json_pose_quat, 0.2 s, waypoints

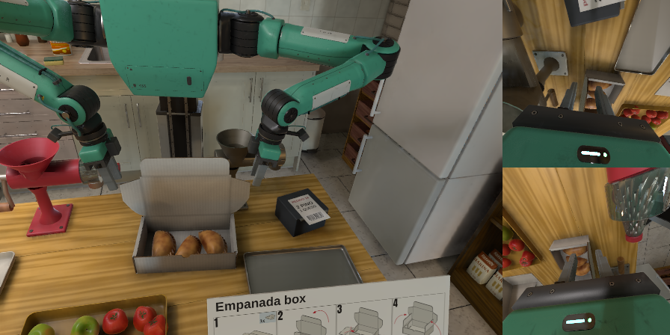R 467 -90 197, 0 20 -98, -100 -6 -2, 36. L 438 276 195, 2 -21 -98, 100 5 1, 35. Base. Camera 1142 188 717, -82 8 -57, 6 100 7
{"right": {"position": [0.467, -0.090, 0.197], "rotation": [0.076, -0.726, 0.680, 0.068], "gripper": 0.036}, "left": {"position": [0.438, 0.276, 0.195], "rotation": [0.079, 0.685, 0.721, -0.068], "gripper": 0.035}, "base": [0.000, 0.000, 0.000]}

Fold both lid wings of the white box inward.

{"right": {"position": [0.467, -0.079, 0.187], "rotation": [0.075, -0.741, 0.664, 0.068], "gripper": 0.030}, "left": {"position": [0.442, 0.270, 0.191], "rotation": [0.075, 0.703, 0.704, -0.067], "gripper": 0.032}}
